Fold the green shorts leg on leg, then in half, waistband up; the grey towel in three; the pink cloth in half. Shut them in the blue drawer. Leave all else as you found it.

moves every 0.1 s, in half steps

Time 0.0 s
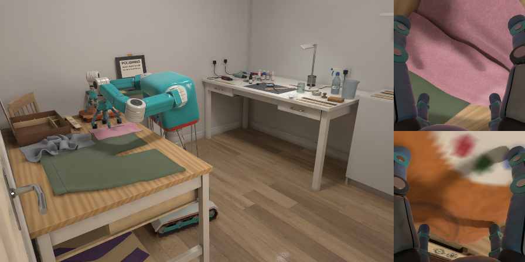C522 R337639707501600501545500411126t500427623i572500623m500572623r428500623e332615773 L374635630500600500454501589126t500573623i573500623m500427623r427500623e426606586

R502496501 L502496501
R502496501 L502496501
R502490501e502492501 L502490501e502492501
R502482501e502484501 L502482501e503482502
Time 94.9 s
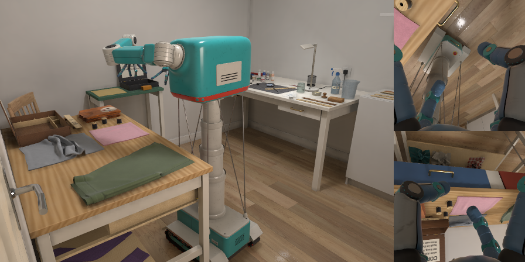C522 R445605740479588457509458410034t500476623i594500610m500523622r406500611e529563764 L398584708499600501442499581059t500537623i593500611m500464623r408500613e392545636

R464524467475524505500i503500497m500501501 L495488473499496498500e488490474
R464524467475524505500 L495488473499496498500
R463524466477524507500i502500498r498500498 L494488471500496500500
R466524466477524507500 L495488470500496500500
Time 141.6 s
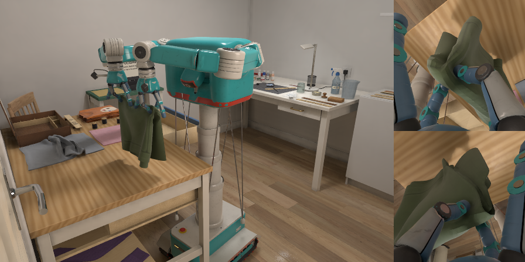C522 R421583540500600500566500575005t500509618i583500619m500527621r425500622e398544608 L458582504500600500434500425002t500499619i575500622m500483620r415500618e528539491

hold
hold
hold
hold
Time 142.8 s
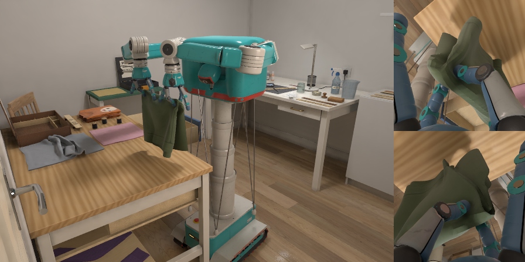C522 R444583565500600500566500575005t500509618i583500619m500527621r425500622e418544629 L480582528500600500434500425002t500499619i575500622m500483620r415500618e549539512

B438500498
B443500498
B451500498
B461500498
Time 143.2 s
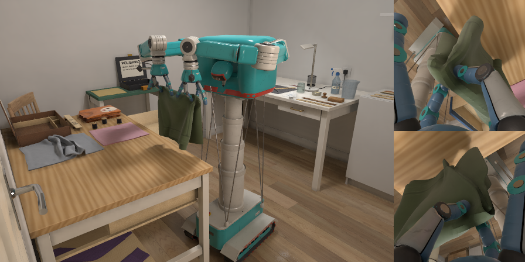C522 R460583582500600500567500575005t500509618i583500619m500527621r425500622e435544647 L496582545500600500433500425002t500499619i575500622m500483620r415500618e565539530

B473500498
B486500498
B495500502
B495500509
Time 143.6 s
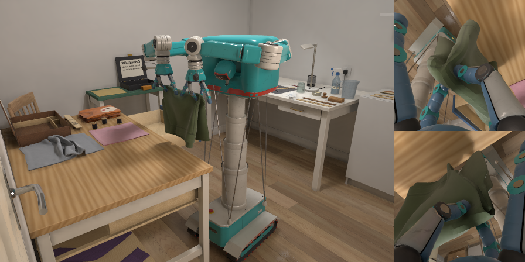C522 R463583585500600500567500574005t500509618i583500619m500527621r425500622e440544653 L499583549500600500433500425002t500499619i575500622m500483620r415500618e570539535

B492500519
B489500530
L508494504 B485501538
R502498499 B481501546
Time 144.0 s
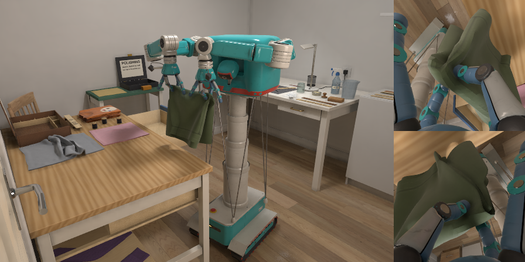C522 R473583583500600500561500579005t500509618i583500619m500527621r425500622e444544650 L512582550500600500439500421002t500499619i575500622m500483620r415500618e581539540

B478502555
B475503563
R502494503 L504494502 B472504573
R504494503498498501500 B469505587
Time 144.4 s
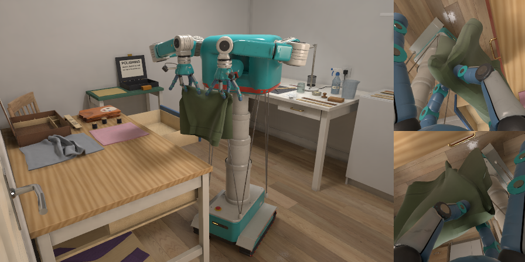C522 R487583582500600500552500586005t500509618i583500619m500527621r425500622e452544644 L530582554500600500448500414002t500499619i575500622m500484620r415500618e602539553

L504496500500498500500m500526483 B467506597
B465507602
B464509605
R501496502 L501494504 B464511607
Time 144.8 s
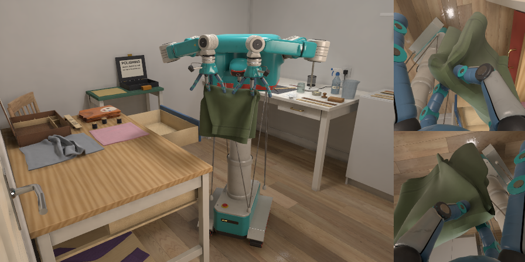C522 R514583582500600500531501595005t500509618i583500619m500527621r425500622e466544635 L562582564500600500469500405002t500499619i575500622m500484620r415500618e632539579

B464513608
B464514611
R500496502 B464516611
L500496502 B464518608
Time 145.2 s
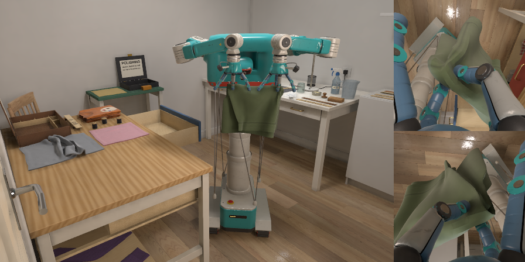C522 R543583587500600499507501600005t500509618i583500619m500526621r425500622e483544627 L594582581500600500493500400002t500499619i575500622m500484620r415500618e658539612

B464521606
B466523604
B467525600
B469527596
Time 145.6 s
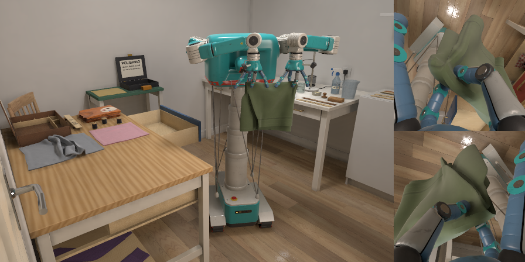C522 R570583599500600499483501598005t500509618i583500619m500526621r425500622e500544623 L621582605500600500517500402002t500499619i575500622m500484620r415500618e674539647

B470529591
B473532585
B476534578
B478535572
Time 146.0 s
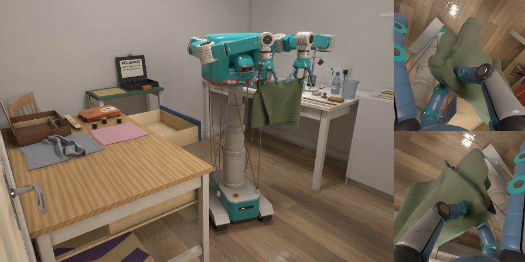C522 R585583610500600499467501594004t500509618i583500619m500526621r425500622e514544622 L635582624500600500533500406002t500499619i575500622m500484620r415500618e681539675

B481537564
R497496501 L498496499 B484539556
L498496499 B488540548
R497496501 B491541540
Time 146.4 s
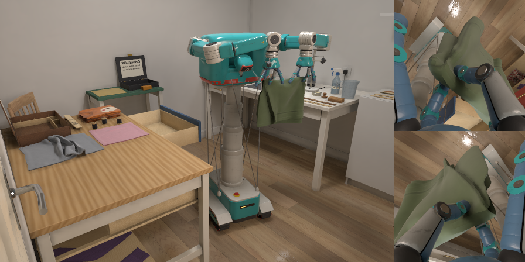C522 R594583616500600499458501591004t500509618i583500619m500526621r425500622e522544622 L642582634500600500542500409002t500499619i575500622m500484620r415500618e683539691

hold
L498498499
R496496500
R495494501 L495494501500502500500
